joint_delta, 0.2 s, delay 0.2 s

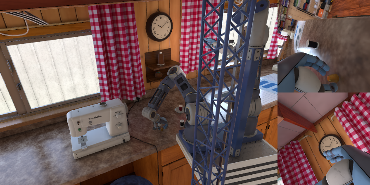R joints 15 3 -8 122 115 88 -55, 618 -94 584, 9 99 9, 91 -11 41, 81, tips 13 -10 103, 18 89 104, 3 90 105, -11 90 102. L joints -6 71 -57 133 -84 -94 -32, 497 257 27, 31 3 -95, -13 99 -1, 28, tips 13 -19 104, 20 -60 105, 5 -59 105, -8 -34 55. Torso joints 709. Camera -547 540 833, 90 -12 -42, -17 -98 -8

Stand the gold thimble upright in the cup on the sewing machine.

L504508509496509503496495t500495500i500503500m500503500r499500500
